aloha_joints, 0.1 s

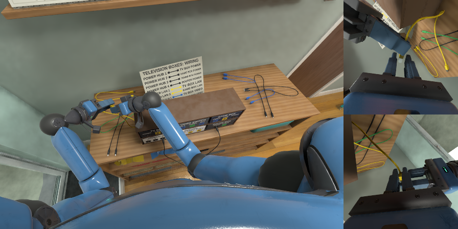R joints -33 16 110 31 -75 6, 498 188 219, 32 80 -51, -66 57 49, 13. L joints 22 5 129 51 -94 20, 523 210 235, 65 -57 -49, 0 65 -76, 24. Torso joints 627. Base. Camera 98 -11 758, 52 -9 -85, -17 -99 0
[0.390, 0.081, 2.254, 0.896, -1.633, 0.356, 0.25, -0.575, 0.287, 1.928, 0.540, -1.316, 0.106, 0.14, 0.627, 0.000, 0.000, 0.000]

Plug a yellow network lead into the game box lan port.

[0.413, 0.083, 2.274, 0.913, -1.659, 0.363, 0.25, -0.575, 0.287, 1.928, 0.540, -1.317, 0.107, 0.00, 0.627, 0.000, 0.000, 0.000]
